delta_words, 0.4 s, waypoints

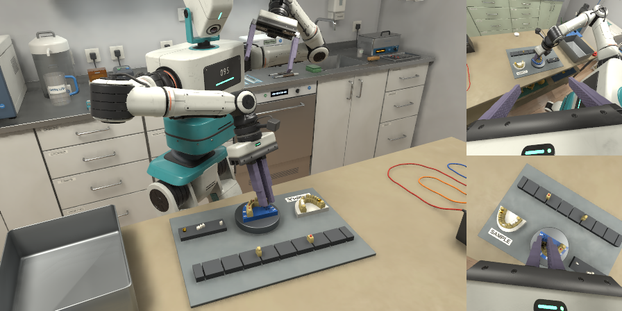R 66 523 744, 23 94 -26, -76 0 -65, 14. L 102 247 1097, -23 68 -70, -95 -31 1, 128. Camera 594, -2 46 89, 100 4 0

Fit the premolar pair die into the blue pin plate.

R down 9 tipaway 0 close 6 L right 0 tipaway 0
